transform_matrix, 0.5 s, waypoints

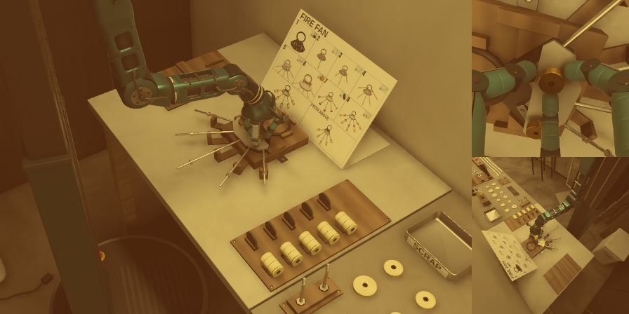R 448 47 68, 5 1 -100, -100 -4 -5, 32, tips 0 -25 152, 21 12 152, -21 12 152. Base. Camera 13 -1200 1324, 20 67 -71, 96 -27 1
matrix: 0.039 -0.998 0.046 0.448 -0.999 -0.039 0.005 0.047 -0.004 -0.046 -0.999 0.068; gripper: 0.032; thumb: 0.000 -0.025 0.152; index: 0.021 0.012 0.152; middle: -0.021 0.012 0.152
base: 0.000 0.000 0.000

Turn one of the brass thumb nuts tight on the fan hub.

matrix: -0.091 -0.996 0.000 0.447 -0.996 0.091 0.002 0.047 -0.002 0.000 -1.000 0.068; gripper: 0.022; thumb: 0.000 -0.019 0.152; index: 0.016 0.010 0.152; middle: -0.015 0.009 0.152
